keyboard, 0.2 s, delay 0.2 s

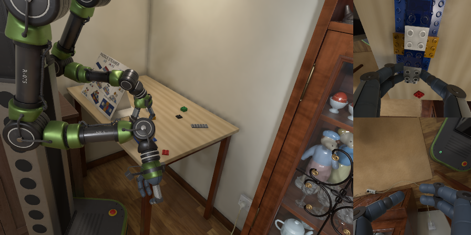R -24 639 581, -1 99 -12, -52 10 85, 25, tips 0 -22 130, 12 20 130, -12 20 130. L -99 625 1041, 6 98 -18, 85 4 52, 25, tips 0 21 144, 12 -21 145, -12 -21 145. Base. Camera 698, 5 48 88, 99 -11 0

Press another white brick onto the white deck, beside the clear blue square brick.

L> f2 x15 thumb 0 -3 -1 middle 0 -2 2
